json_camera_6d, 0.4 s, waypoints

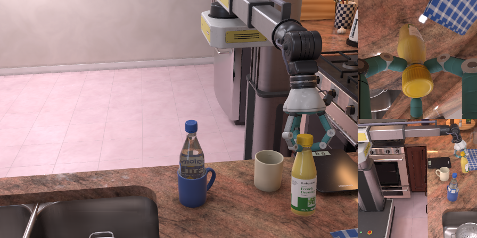R 300 75 939, 6 100 8, 7 7 -99, 26, tips 0 -25 133, 17 9 132, -18 8 132. Camera 694, -3 -90 -44
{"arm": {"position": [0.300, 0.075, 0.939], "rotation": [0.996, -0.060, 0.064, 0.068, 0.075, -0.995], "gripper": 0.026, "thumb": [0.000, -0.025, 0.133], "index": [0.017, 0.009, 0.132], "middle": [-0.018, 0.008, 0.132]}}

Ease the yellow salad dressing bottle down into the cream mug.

{"arm": {"position": [0.297, 0.003, 0.903], "rotation": [0.996, -0.060, 0.064, 0.069, 0.091, -0.993], "gripper": 0.012, "thumb": [0.000, -0.006, 0.119], "index": [-0.008, -0.004, 0.110], "middle": [0.008, -0.003, 0.111]}}
